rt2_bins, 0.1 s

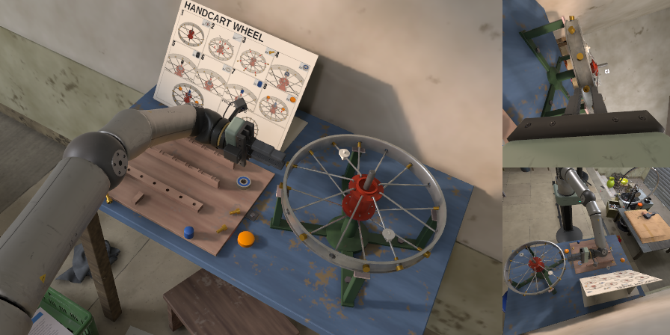R 728 -98 128, 0 -100 0, -19 0 98, 20. Camera 37 -334 916, 61 26 -75, 48 -87 9

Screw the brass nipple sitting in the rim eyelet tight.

0 128 128 128 128 128 128 209
